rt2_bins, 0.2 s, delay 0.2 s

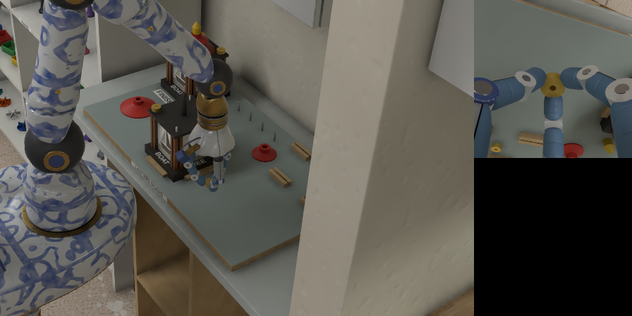R 342 -119 118, 0 0 -100, 25 97 0, 16, tips 0 -16 147, 14 8 146, -14 8 146. Base. Camera -397 -1144 1173, 49 62 -62, 81 -58 5

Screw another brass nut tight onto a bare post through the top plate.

0 130 148 139 128 129 200 254 128 128 128 128 128 128 128 128 128 128 128 128
